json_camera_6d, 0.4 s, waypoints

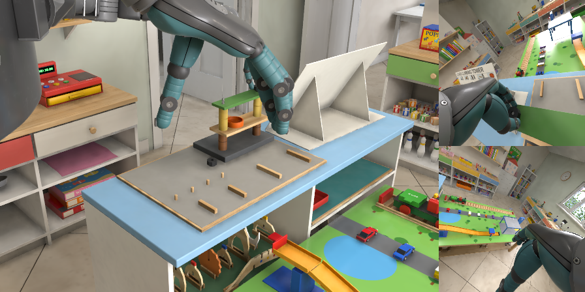R 1 -31 508, -1 90 44, 100 -3 7, 96, tips 15 -12 123, 21 106 124, 4 106 125, -13 107 122. L 118 -183 1479, -1 89 45, -100 -5 7, 22, tips 16 -28 124, 24 -65 125, 6 -65 125, -10 -42 57. Base. Camera 682, 1 -90 -44
{"right": {"position": [0.001, -0.031, 0.508], "rotation": [-0.074, -0.443, 0.893, 0.997, -0.026, 0.070], "gripper": 0.096, "thumb": [0.015, -0.012, 0.123], "index": [0.021, 0.106, 0.124], "middle": [0.004, 0.106, 0.125], "ring": [-0.013, 0.107, 0.122]}, "left": {"position": [0.118, -0.183, 1.479], "rotation": [-0.081, 0.449, -0.890, -0.997, -0.049, 0.066], "gripper": 0.022, "thumb": [0.016, -0.028, 0.124], "index": [0.024, -0.065, 0.125], "middle": [0.006, -0.065, 0.125], "ring": [-0.010, -0.042, 0.057]}, "base": [0.000, 0.000, 0.000]}

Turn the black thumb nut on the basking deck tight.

{"right": {"position": [0.001, -0.031, 0.508], "rotation": [-0.074, -0.443, 0.893, 0.997, -0.026, 0.070], "gripper": 0.096, "thumb": [0.015, -0.012, 0.123], "index": [0.021, 0.106, 0.124], "middle": [0.004, 0.106, 0.125], "ring": [-0.013, 0.107, 0.122]}, "left": {"position": [0.119, -0.184, 1.481], "rotation": [-0.672, 0.326, -0.665, -0.740, -0.315, 0.594], "gripper": 0.007, "thumb": [0.015, -0.041, 0.120], "index": [0.023, -0.062, 0.124], "middle": [0.006, -0.059, 0.123], "ring": [-0.010, -0.043, 0.056]}, "base": [0.000, 0.000, 0.000]}
